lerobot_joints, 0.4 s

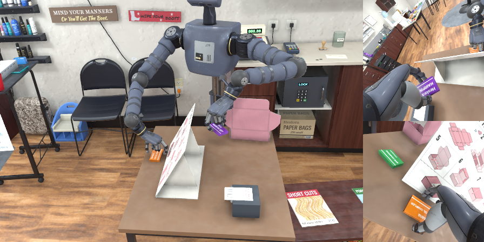R joints 53 17 -70 51 96 -73 -94, 534 -72 827, 0 0 -100, -41 91 0, 78, tips 15 1 124, 24 93 126, 6 93 125, -10 41 66, -21 38 59. L joints 78 67 -74 100 84 -58 3, 568 310 1106, 0 0 -100, -87 49 0, 40, tips 15 -19 124, 24 -74 126, 7 -74 125, -10 -43 56, -22 -41 51. Torso joints 802. Base. Camera 1638 881 1828, -71 -50 -49, -54 84 -6
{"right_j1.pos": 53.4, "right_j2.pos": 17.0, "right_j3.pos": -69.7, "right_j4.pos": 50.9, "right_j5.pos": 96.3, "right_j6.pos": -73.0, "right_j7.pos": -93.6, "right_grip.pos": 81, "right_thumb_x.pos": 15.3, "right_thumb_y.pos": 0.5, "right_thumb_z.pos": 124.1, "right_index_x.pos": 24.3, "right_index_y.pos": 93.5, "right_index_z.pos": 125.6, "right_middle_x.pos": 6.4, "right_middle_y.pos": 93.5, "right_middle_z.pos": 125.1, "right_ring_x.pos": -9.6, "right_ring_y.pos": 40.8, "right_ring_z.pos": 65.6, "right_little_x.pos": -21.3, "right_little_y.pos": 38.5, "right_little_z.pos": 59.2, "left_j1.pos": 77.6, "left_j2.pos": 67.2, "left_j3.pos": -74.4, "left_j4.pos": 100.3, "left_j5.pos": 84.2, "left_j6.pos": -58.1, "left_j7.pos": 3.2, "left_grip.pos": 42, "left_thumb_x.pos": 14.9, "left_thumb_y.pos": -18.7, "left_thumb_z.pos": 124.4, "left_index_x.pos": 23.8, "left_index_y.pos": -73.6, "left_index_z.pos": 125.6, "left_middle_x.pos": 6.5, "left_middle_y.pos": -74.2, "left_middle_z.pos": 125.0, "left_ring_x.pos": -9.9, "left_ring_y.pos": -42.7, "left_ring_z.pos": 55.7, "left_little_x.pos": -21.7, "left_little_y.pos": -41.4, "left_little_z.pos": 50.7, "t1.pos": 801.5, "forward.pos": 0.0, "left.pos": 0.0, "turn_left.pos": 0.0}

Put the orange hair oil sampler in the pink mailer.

{"right_j1.pos": 52.8, "right_j2.pos": 16.1, "right_j3.pos": -69.5, "right_j4.pos": 48.6, "right_j5.pos": 96.1, "right_j6.pos": -72.4, "right_j7.pos": -95.4, "right_grip.pos": 81, "right_thumb_x.pos": 15.4, "right_thumb_y.pos": 0.6, "right_thumb_z.pos": 124.1, "right_index_x.pos": 24.2, "right_index_y.pos": 93.6, "right_index_z.pos": 125.6, "right_middle_x.pos": 6.3, "right_middle_y.pos": 93.2, "right_middle_z.pos": 125.0, "right_ring_x.pos": -9.7, "right_ring_y.pos": 40.8, "right_ring_z.pos": 65.3, "right_little_x.pos": -20.8, "right_little_y.pos": 38.6, "right_little_z.pos": 59.0, "left_j1.pos": 77.6, "left_j2.pos": 67.3, "left_j3.pos": -74.4, "left_j4.pos": 100.4, "left_j5.pos": 84.2, "left_j6.pos": -58.1, "left_j7.pos": 3.3, "left_grip.pos": 26, "left_thumb_x.pos": 16.0, "left_thumb_y.pos": -33.2, "left_thumb_z.pos": 122.3, "left_index_x.pos": 22.9, "left_index_y.pos": -66.2, "left_index_z.pos": 124.4, "left_middle_x.pos": 6.3, "left_middle_y.pos": -67.8, "left_middle_z.pos": 123.2, "left_ring_x.pos": -10.2, "left_ring_y.pos": -42.1, "left_ring_z.pos": 55.9, "left_little_x.pos": -21.0, "left_little_y.pos": -40.6, "left_little_z.pos": 51.2, "t1.pos": 801.5, "forward.pos": -0.2, "left.pos": 0.0, "turn_left.pos": 0.0}
